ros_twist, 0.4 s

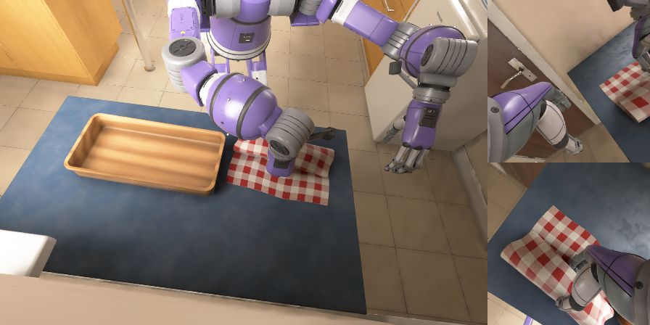R 549 22 42, -75 24 -61, 60 -14 -79, 47, tips 16 13 124, 21 76 126, 3 74 126, -13 71 122. L 623 262 109, 1 0 -100, -95 31 -1, 70, tips 15 -4 124, 21 -89 125, 4 -89 126, -13 -90 122. Base. Camera 874 -166 597, -48 12 -87, 15 99 5

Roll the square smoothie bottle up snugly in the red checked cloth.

right_twist: {linear: {x: 0.002, y: -0.002, z: -0.002}, angular: {x: -0.01, y: -0.03, z: 0.00}}
right_gripper: {position: 0.033}
right_thumb: {thumb_x: 0.000, thumb_y: -0.011, thumb_z: 0.002}
right_index: {index_x: 0.001, index_y: 0.012, index_z: 0.001}
right_middle: {middle_x: 0.002, middle_y: 0.009, middle_z: 0.001}
right_ring: {ring_x: 0.001, ring_y: 0.008, ring_z: 0.001}
left_twist: {linear: {x: 0.000, y: 0.000, z: 0.000}, angular: {x: 0.00, y: 0.00, z: 0.00}}
left_gripper: {position: 0.070}
left_thumb: {thumb_x: 0.000, thumb_y: 0.000, thumb_z: 0.000}
left_index: {index_x: 0.000, index_y: 0.000, index_z: 0.000}
left_middle: {middle_x: 0.000, middle_y: 0.000, middle_z: 0.000}
left_ring: {ring_x: 0.000, ring_y: 0.000, ring_z: 0.000}
cmd_vel: {linear: {x: 0.000, y: 0.000}, angular: {z: 0.000}}
